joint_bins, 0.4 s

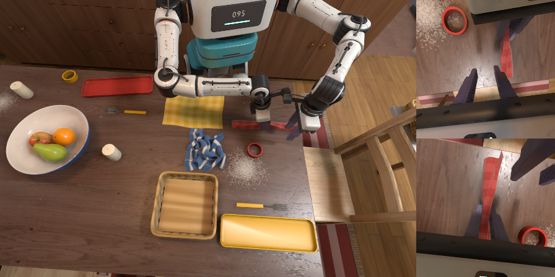R joints 80 15 -85 90 80 -73 2, 474 70 18, 10 33 -94, 95 -30 0, 18. L joints 96 21 -92 70 95 -92 -58, 556 122 80, 0 0 -100, -96 29 0, 40. Torso joints 232. Base. Camera 815 -285 754, -41 12 -90, 24 97 2

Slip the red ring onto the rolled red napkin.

128 128 128 128 128 128 128 24 128 129 129 130 127 129 129 80 128 128 128 128
